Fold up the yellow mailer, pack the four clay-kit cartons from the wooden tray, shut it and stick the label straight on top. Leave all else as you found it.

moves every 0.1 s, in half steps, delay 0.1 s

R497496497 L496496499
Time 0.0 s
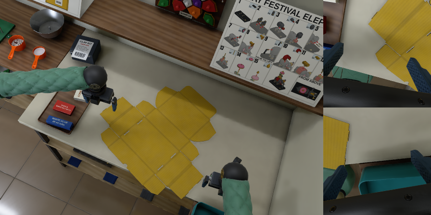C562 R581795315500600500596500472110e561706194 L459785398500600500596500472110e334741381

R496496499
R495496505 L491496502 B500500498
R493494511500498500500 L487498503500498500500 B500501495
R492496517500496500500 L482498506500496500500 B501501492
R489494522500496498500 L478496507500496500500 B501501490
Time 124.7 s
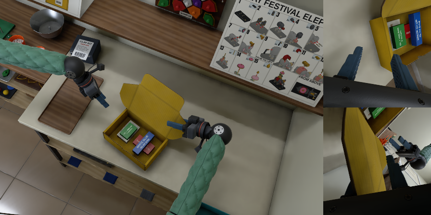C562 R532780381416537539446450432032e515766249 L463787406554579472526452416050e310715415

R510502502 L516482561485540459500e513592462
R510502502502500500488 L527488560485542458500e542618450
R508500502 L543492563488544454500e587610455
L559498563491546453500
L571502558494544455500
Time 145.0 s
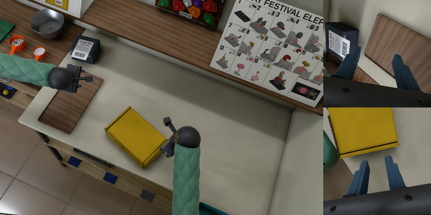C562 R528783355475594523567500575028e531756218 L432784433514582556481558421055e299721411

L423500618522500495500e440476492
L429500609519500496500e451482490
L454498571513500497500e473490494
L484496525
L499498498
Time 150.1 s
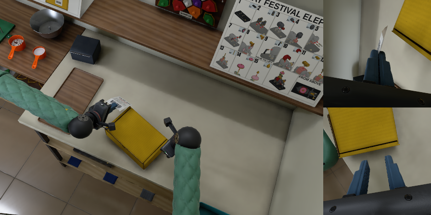C562 R528783354475594523567500575028e531756218 L476781394549553569469585457000e332739405

L570502403506514493500e583532470
L570502402506514493500e583530468
L564502410505512495500e580526467
L538502441503508497500e551516477
L514498477
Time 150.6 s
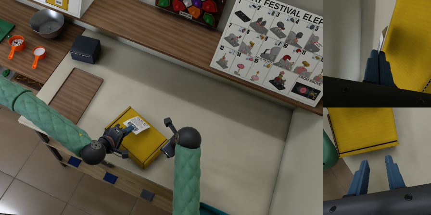C562 R528784354475594523567500575028e531756218 L495782370558547566468588465000e352747398

hold
hold
hold
hold
hold
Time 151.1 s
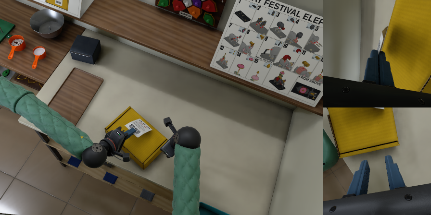C562 R528783355475594523567500575028e531756218 L495782369559547566469588465000e354747397

L498498501
hold
hold
hold
hold
L496510499
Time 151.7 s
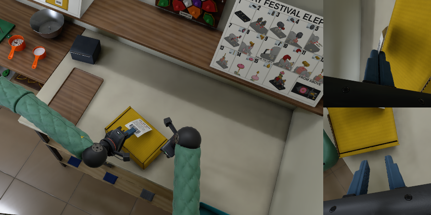C562 R528783354475594523567500575028e531756218 L495783370559547566469588465000e354747397

L496522499
L493528494
R491498504 L490526491
R460504530 L486526489
R426510561 L486526489
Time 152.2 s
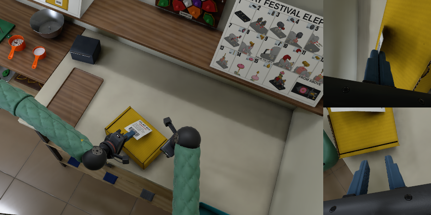C562 R525784357475594523567500574028e530757221 L494789368559547566469588465000e352751395

R410520575 L486528489e500510492
R410530577 L488530491e502508492
R415544572 L491528494
R425548565500502500500 L496526493
R452532540e464524547 L497522495
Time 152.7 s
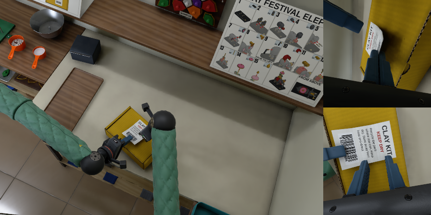C562 R506792374475594522567500575028e522763236 L492797367559547566469588465000e352753393

R480512514 L497516497
R496516499
R499530498 L497500497
R498534500
R498524500 L496498499500500500516
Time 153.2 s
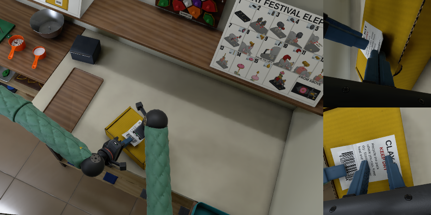C562 R502800377475594523567500574028e517767240 L492800366559546566469589465000e351755392

R498512500 L496492499
L496486499
L490484491
L476492478
L467496467e488508497
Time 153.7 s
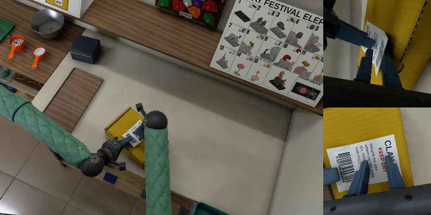C562 R502801377475594523567500574027e517768240 L491798365559547566469588465016e351754392

R497504497 L457492465498500501500e484504500
R495492495 L441470498492500508500e460480523
R488480489 L428446543485500513500e435452548
R471478473 L421438584482500516500e415432562
R457488457 L424446597482500516500e412426559
